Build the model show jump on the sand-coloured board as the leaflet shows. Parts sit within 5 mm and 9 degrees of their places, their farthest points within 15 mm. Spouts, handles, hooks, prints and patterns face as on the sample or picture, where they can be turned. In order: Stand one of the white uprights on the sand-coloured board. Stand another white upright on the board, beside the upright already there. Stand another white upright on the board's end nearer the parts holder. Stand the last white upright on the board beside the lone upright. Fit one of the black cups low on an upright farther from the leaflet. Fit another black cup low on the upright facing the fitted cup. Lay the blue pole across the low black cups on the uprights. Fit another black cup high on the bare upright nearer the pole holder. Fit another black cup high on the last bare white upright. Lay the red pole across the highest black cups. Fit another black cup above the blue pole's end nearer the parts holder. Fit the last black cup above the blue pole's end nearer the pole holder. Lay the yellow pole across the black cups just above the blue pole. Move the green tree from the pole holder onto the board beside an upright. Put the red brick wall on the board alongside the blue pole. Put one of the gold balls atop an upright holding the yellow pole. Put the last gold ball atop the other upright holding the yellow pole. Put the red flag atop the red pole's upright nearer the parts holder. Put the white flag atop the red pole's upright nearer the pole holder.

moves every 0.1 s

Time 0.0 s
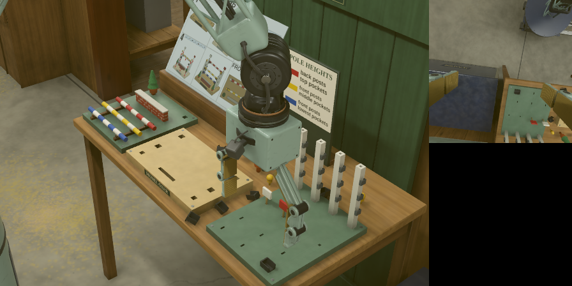C534 R518706484500600500441500581176e442531490

R500500500500500500460
R501500503500499500460
R503501508500497500460
R506503519500493500460
R509505530500489500460
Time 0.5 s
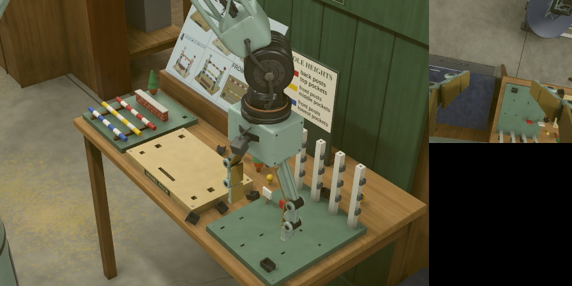C534 R520707490500600500435500576135e443532492

R513507541500486500460
R516509551500482500460
R517510556500480500460
R518509558501479499460
R518509559502479499460
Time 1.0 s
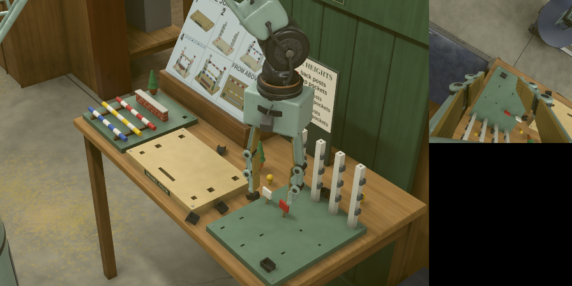C534 R529711519499600498412500548069e451538508

R518510559502479499465
R518510559502479499500
R518510558502479499500
R519510558502479499500
R519510559502479499500
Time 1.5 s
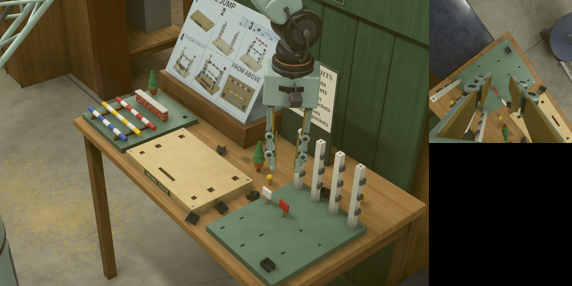C534 R540717551499600498400499509042e460547527

R518509559502478499500
R518510558502479499500
R519510559502479499500
R519510559502479499500
R518510559502479499500
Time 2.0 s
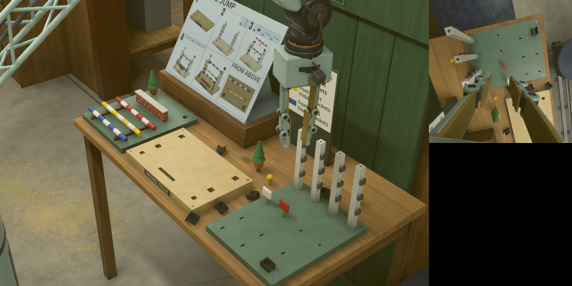C534 R550722583499600498405498469042e467561546

R518510557503479499500
R517509551503481499500
R514508543502484499500
R510506531502489498500
R507503519502493498500
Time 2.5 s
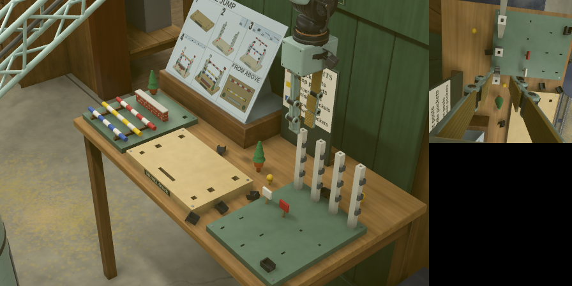C534 R557726607499600498418498443042e472575560

R504501509502496499500
R502501503
hold
hold
R500501500
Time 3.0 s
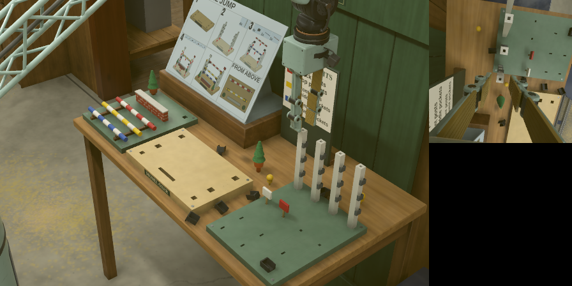C534 R558726608500600500419499441042e472576561

R500506500
R500511500
R500522500
R500531500
R500536500
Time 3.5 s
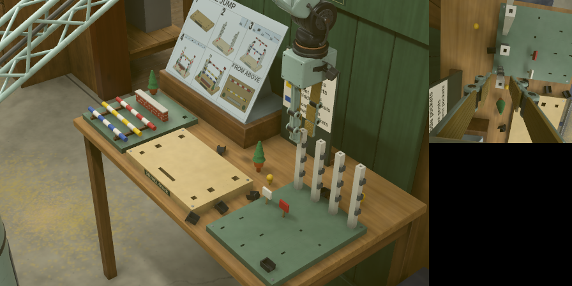C534 R558737608499600499419499441042e475581563

R500535500501500499500
R500529500
R500521500
R500514500
R500510500
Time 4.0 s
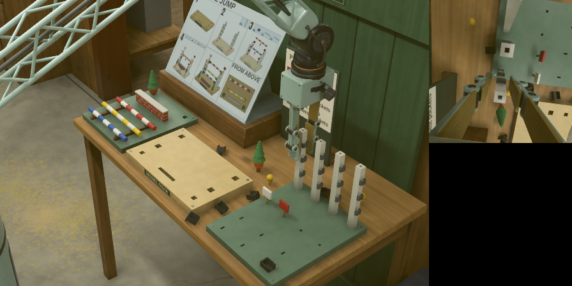C534 R558750608500600500419500441042e479588565

R500506500
hold
hold
R500499500500500500460
R500500500500500500460
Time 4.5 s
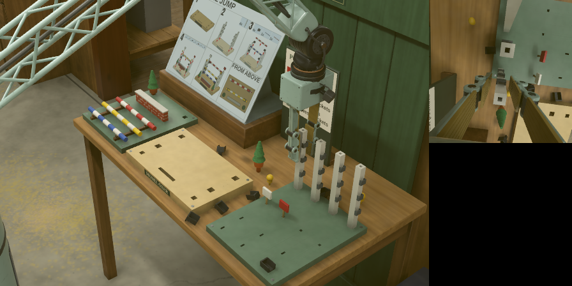C534 R558751608500600500419500441041e480589565

R500500500500500500460
R500500500500500500463
hold
hold
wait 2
R500494500
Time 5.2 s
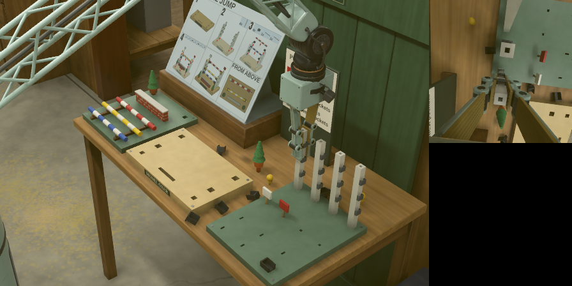C534 R558751608500600500419500441016e480589565

R500488500
R499481500
R497479501
R487480506
R475484511
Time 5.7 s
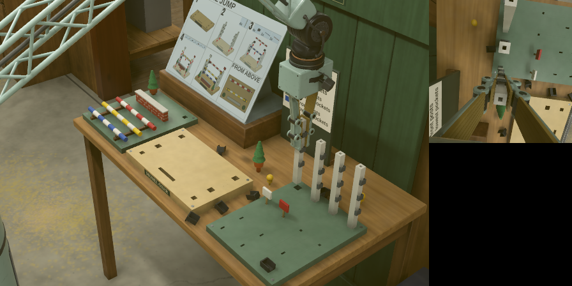C534 R556742609500600501419501441016e476582564

R463488517
R454489520
R451490521
R450491521
R451491522
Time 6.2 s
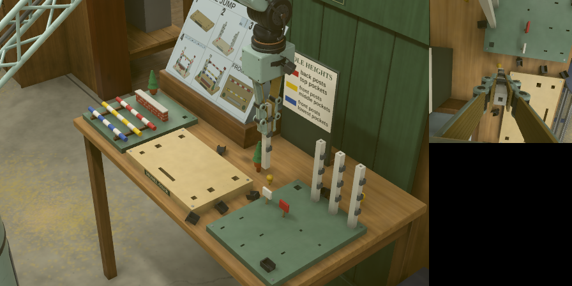C534 R532736620502600501419502441016e461569571

R451492523
R453493526
R454495529
R456497532
R459499535
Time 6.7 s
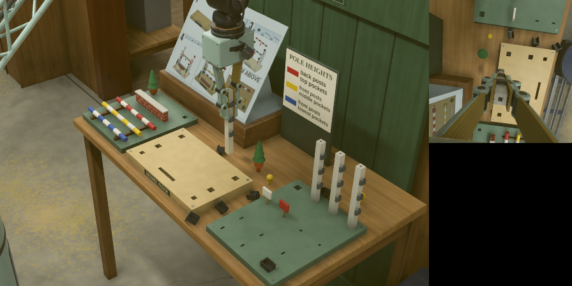C534 R506733635501600500419501441016e445562580

R461500538
R462501540
R464502541500500501500
R465503542
R465504542
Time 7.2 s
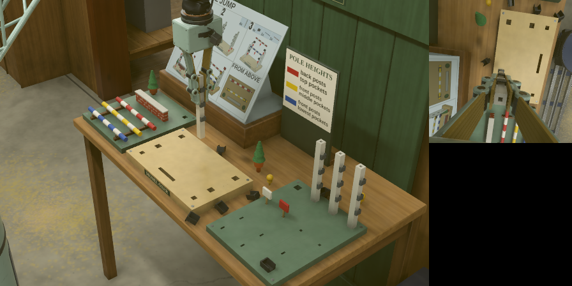C534 R486733657501600498419500441016e433564594

R465504540
R471507534
R479512525
R489516514
R496515504
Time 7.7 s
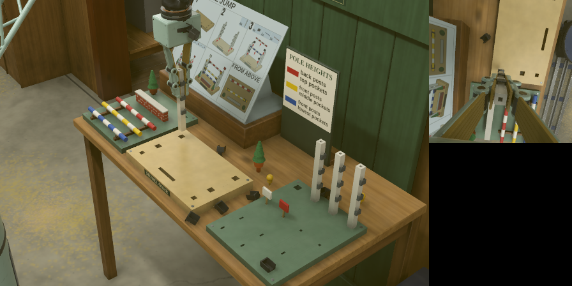C534 R472738673501600498419500441016e426570605

R501509500
hold
hold
hold
R499503500
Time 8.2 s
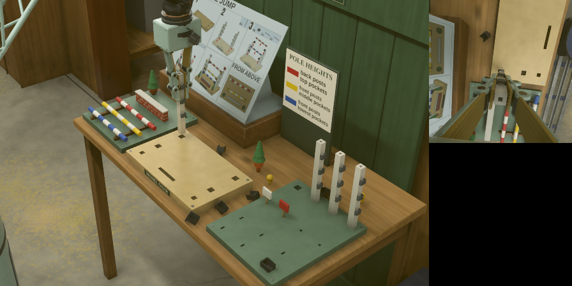C534 R472741673500600500419500441016e427571605

R499506500
R500508500
R500507500
R500506500501500500500
R500506500
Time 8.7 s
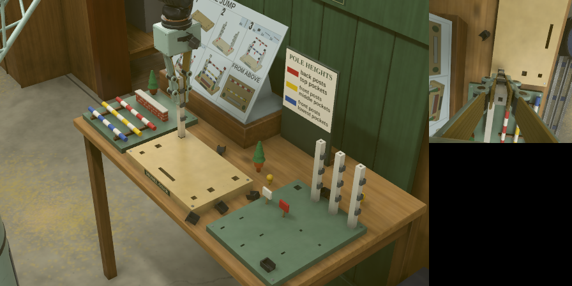C534 R472744673500600500419500441016e428573607

R500505500
R500503500
R500502500
hold
hold
R500505500
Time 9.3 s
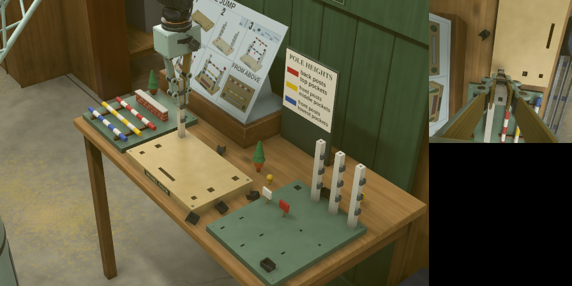C534 R472746673500600500419500441016e428573607

R500508500
R500510500
R500511500
R500512500
R500513500
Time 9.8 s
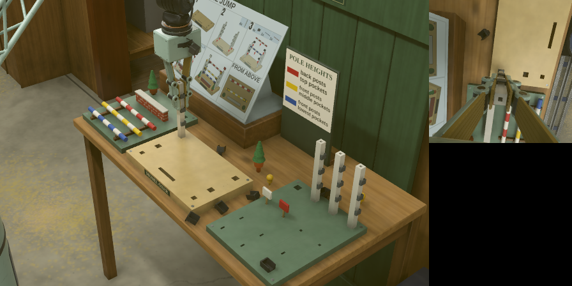C534 R472749673500600500419500441016e429576608

R500512500
R500510500
R500508500
hold
hold
R500506500500500500511
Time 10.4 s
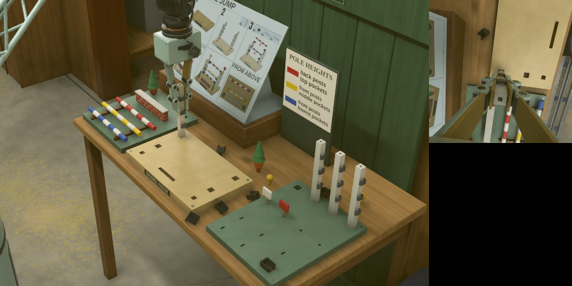C534 R472751673500600500419500441016e429577609

R500504500
R500502500
R499500499500500500507
R499499500
R500499500
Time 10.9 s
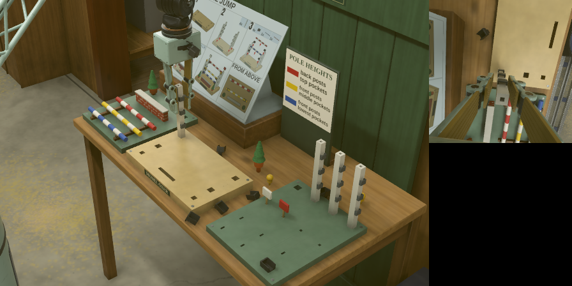C534 R472751673500600500419500441034e429577609

hold
hold
hold
R500494500
R500486500
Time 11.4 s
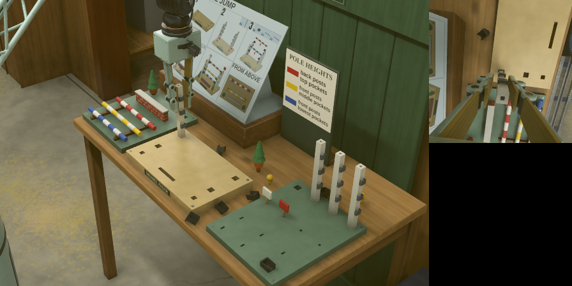C534 R472749673500600500419500441034e429576608

R500472500
R500462500
R500457500
R503459497
R513467490
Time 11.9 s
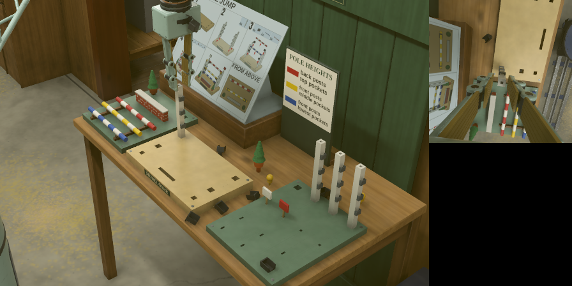C534 R473728672501600501419501441034e424564601

R523475482499500501508
R532484474
R539489469
R541493467
R541497467
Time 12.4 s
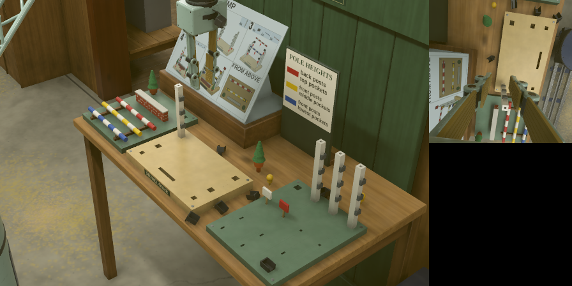C534 R492721657499600501419500441042e433559589

R541499467
R542500466
R542502467
R541503467
R541503467
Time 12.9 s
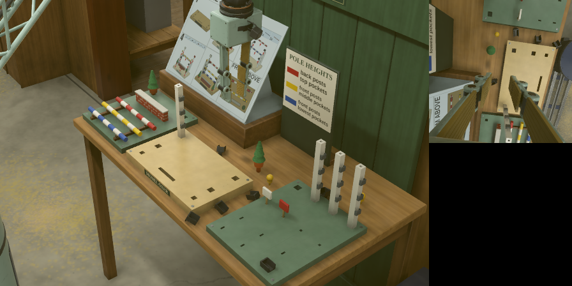C534 R515721638499600500419499441042e446561579

R541503467
R541504468
R542504467
R541504467
R541503467
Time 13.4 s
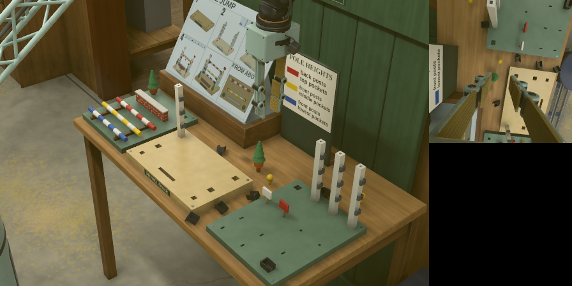C534 R537723620498600500419499441042e459566568

R541503467
R541504467
R541504467
R541503468
R538503470
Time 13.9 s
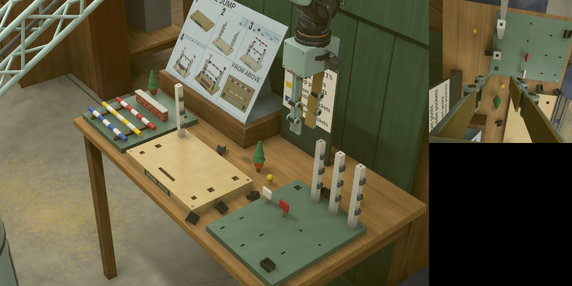C534 R559725601498600500419499441042e472573558

R534504474
R524502481
R514502488
R506500495
hold
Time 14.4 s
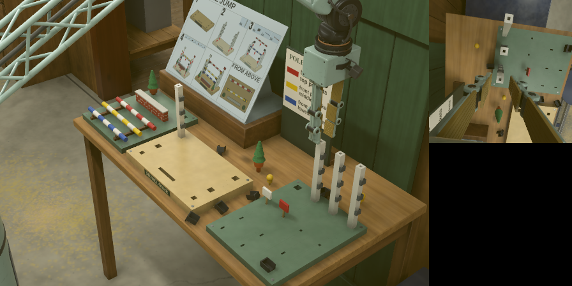C534 R569726593499600500419499441042e479578552

hold
hold
R500505501
R499512501
R499524501
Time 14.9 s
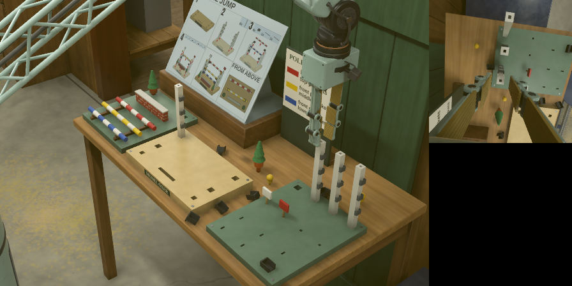C534 R569729594500600500419500441042e479579553

R499532500
R500537500
R499536501
R499529501
R500521501
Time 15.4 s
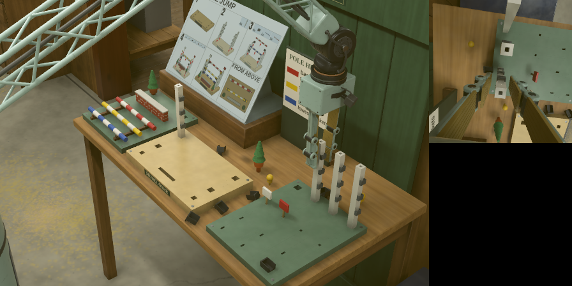C534 R568747594499600499419499441042e484589556

R500514500
R500511500
hold
R500501500
hold
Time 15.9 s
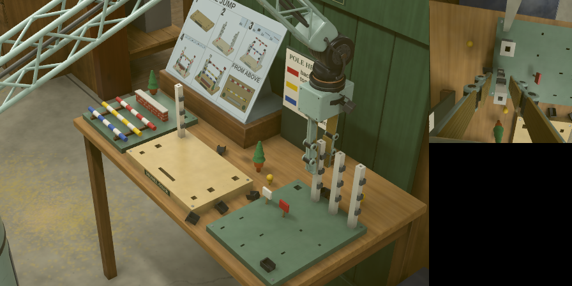C534 R568751594500600500419500441042e486592556

R500500500500500500460
R500500500500500500460
R500500500500500500460
R500500500500500500460
hold
hold
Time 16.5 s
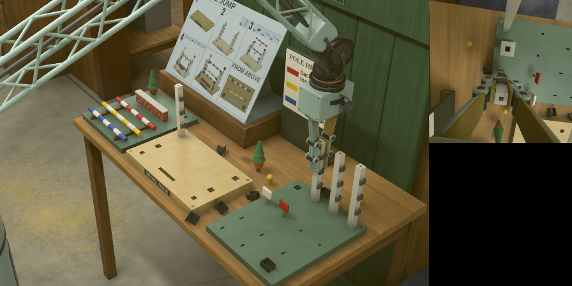C534 R568751594500600500419500441017e486591556

hold
hold
R500494500
R500488500
R500481500
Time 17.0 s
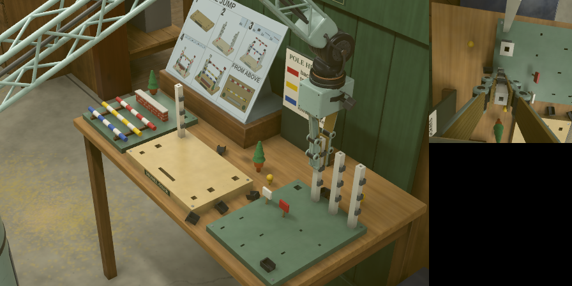C534 R568748594500600500419500441017e485590556

R498479501
R488482506
R477488513
R465493520
R457496525
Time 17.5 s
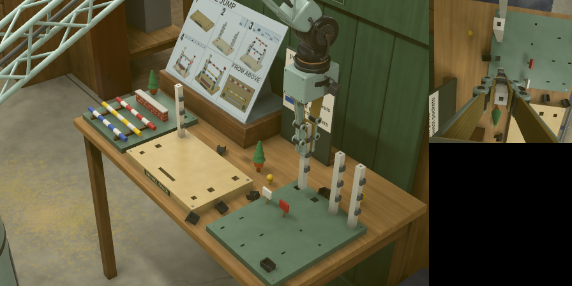C534 R557741601501600500419501441017e477581558

R453497527
R453497526
R453497526
R453497527
R453497527
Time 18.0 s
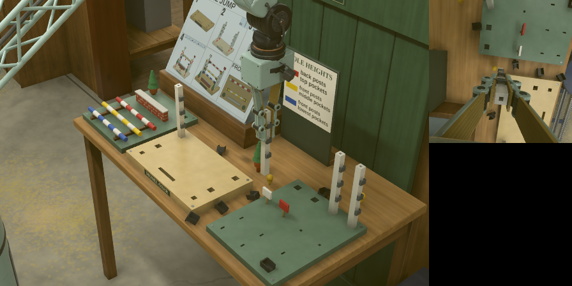C534 R531739616501600500419501441017e463570569

R453498526
R453497526500500502500
R453497527
R453497527
R452497527
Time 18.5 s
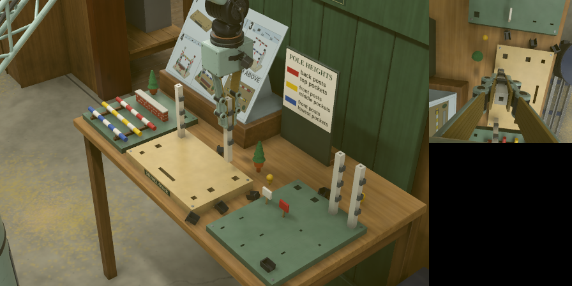C534 R505737631501600499419500441017e449564579

R453497527500500502500
R453498526
R453497526
R453497527
R453497527
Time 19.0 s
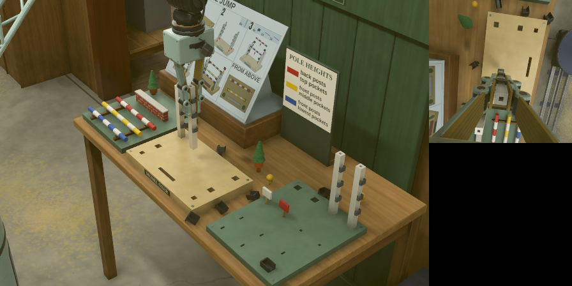C534 R479736646501600499419500441017e433559589

R453498527500500502500
R454499526
R457501525
R464505520
R473508515
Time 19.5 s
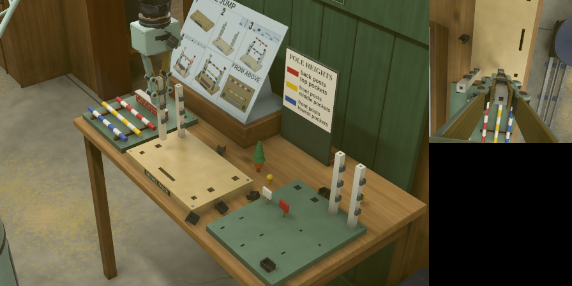C534 R456737659500600498419499441017e419558598

R486512508
R496512503
R500508500
hold
R500499500500500500500
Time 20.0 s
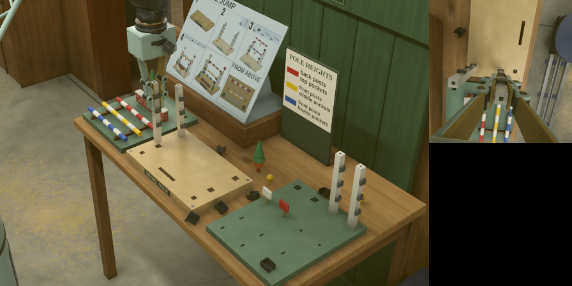C534 R454741660499600499419498441017e419561601

hold
hold
R500503500
R500507500
R500508501
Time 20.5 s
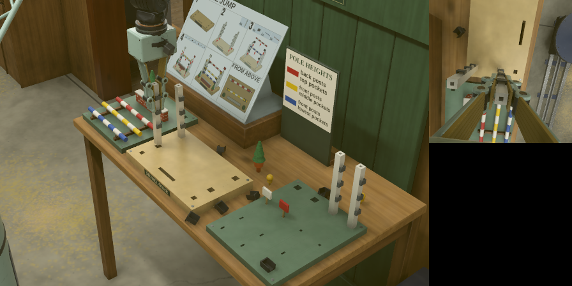C534 R454743660499600498419498441017e419562602

R499507501501500500500
R499506500
R500506500
R500505499
R500504500
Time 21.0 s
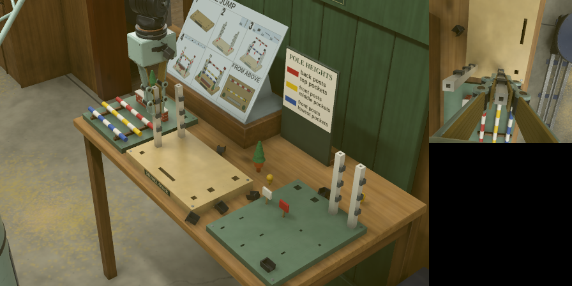C534 R454746660499600499419499441017e420564603

hold
R500502500
hold
hold
R500505500
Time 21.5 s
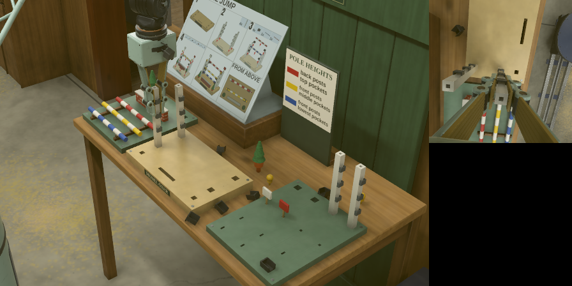C534 R454746660499600499419499441017e420564604

R500507500
R500510500
R500511500
R500513500
R500513500
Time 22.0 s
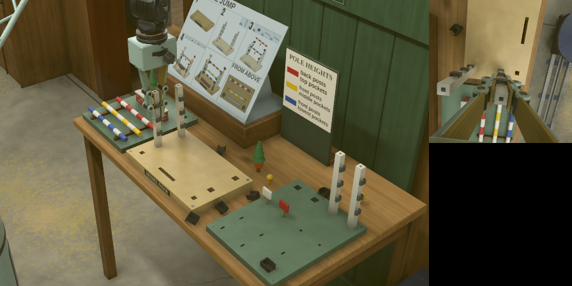C534 R454750660499600499419498441017e421566605

R500512499
R500511499
hold
hold
R500506500500500500511
R500504500
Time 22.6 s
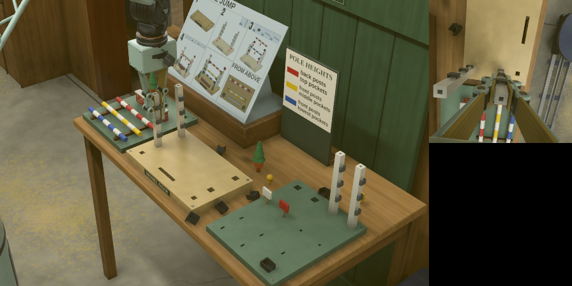C534 R454751660499600499419499441017e421568606

R500502500
R500500500500500500516
hold
hold
R500500500
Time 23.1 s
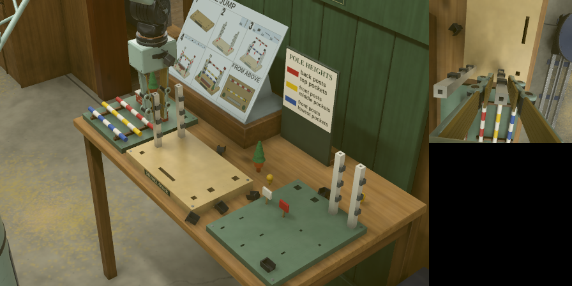C534 R454751660499600499419499441033e421568606

hold
hold
hold
R500493500
R500485500
R500472500
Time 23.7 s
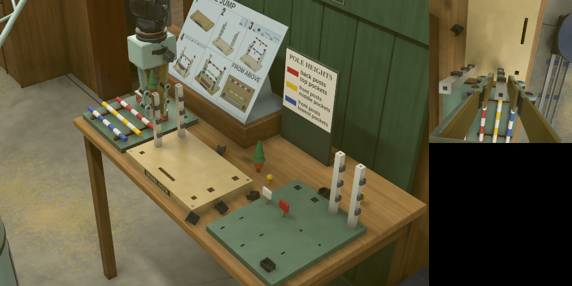C534 R454747660499600499419499441033e420565604

R500461500
R501456499
R503459497
R510469487
R518477475499500500509
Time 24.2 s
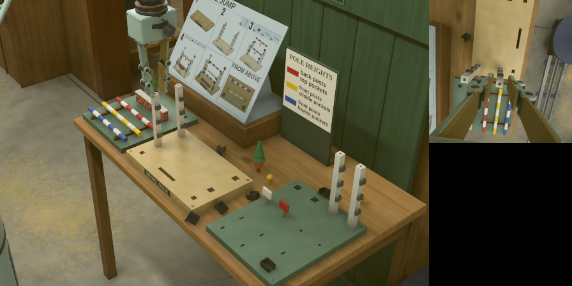C534 R456726656500600500419499441033e416552593

R526485465
R530490460
R534492460
R538494462
R541497466
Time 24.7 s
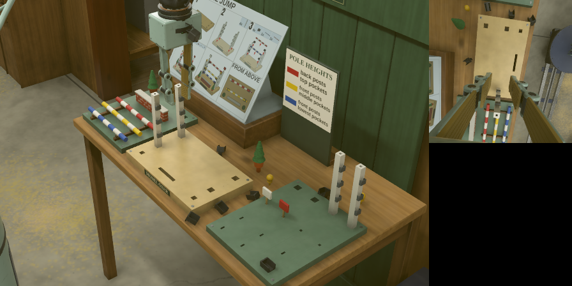C534 R474721635499600500419499441042e424546579

R544499468
R546500472
R547501474
R547502475
R548503476
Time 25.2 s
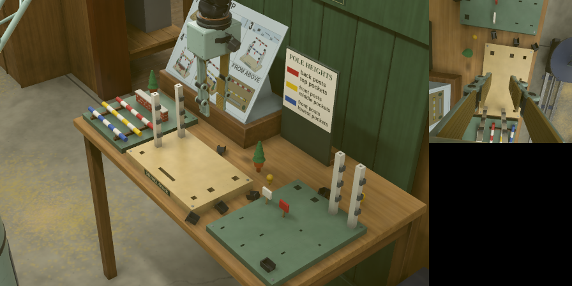C534 R499721620498600500419498441042e439549569

R548504476
R549503477
R549503477
R549504477500500498500
R549504476
